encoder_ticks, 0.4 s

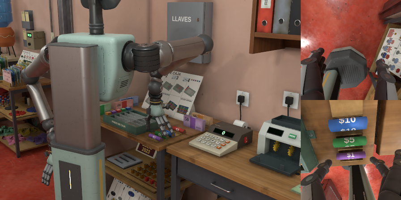R joints 98 25 -126 124 -58 -11 -65, 367 -123 857, 0 0 -100, -36 -93 0, 98, tips 0 -59 145, 23 102 129, 0 57 146, -23 100 131. L joints 33 63 -121 99 -5 -32 -88, 134 371 573, 0 0 -100, 97 -25 0, 126, tips 0 76 145, 23 -74 147, 0 -74 147, -23 -74 147. Torso joints 775. Base. Camera -1241 -950 1518, 85 45 -26, 47 -88 0
3164,2333,612,3464,1383,1917,1304,98,0,-59,145,23,102,129,0,57,146,-23,100,131,2419,2762,669,3176,1993,1683,1043,126,0,76,145,23,-74,147,0,-74,147,-23,-74,147,775,0,0,2048

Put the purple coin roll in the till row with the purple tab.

3159,2332,608,3459,1386,1913,1301,98,0,-58,145,23,102,129,0,57,147,-23,104,128,2419,2762,669,3177,1993,1683,1043,126,0,76,145,23,-74,147,0,-74,147,-23,-74,147,775,0,0,2048
